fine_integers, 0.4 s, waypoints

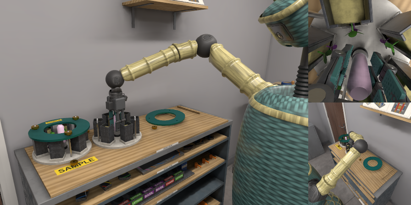R 777 -6 956, 1 1 -100, -99 15 -1, 37. Base. Camera 46 690 1362, 56 -78 -28, -81 -59 0
77737,-556,95575,-20419,23744,21,3726,0,0,0

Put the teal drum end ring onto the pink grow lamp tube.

77319,-1455,103083,-20420,23738,4,3726,3,2,2
